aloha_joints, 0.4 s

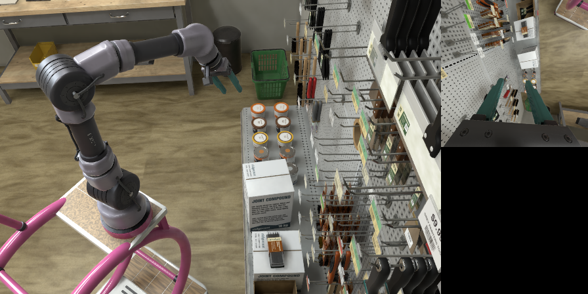R joints -6 -6 -22 110 -26 62 -49, 667 -263 1196, 35 -19 -92, -29 91 -30, 48. Camera -145 -878 2035, 51 44 -74, 58 -81 -7
[-0.105, -0.108, -0.389, 1.924, -0.448, 1.079, -0.861, 0.60]

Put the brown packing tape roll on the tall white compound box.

[-0.036, -0.019, -0.502, 2.005, -0.304, 0.649, -0.986, 0.60]
